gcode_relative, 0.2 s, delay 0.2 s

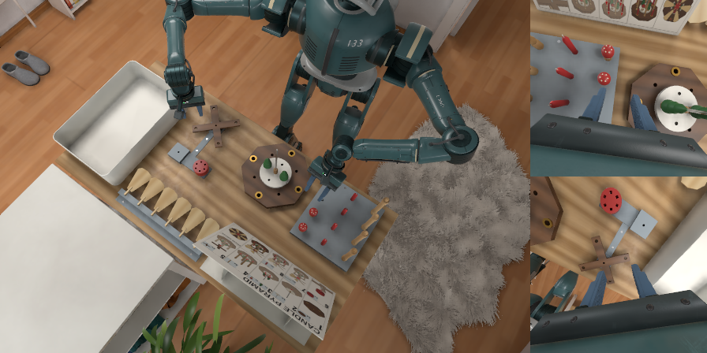R 445 -343 1009, -1 0 -100, 59 -81 -1, 46. L 482 141 931, 48 -11 -87, -22 -97 0, 44. Base. Camera 889 176 2078, -31 -17 -94, -47 89 -1

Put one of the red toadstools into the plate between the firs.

T2 G91 G1 X4.9 Y7.0 Z-4.1 A-0.1 B0.0 C-1.8 S44.4
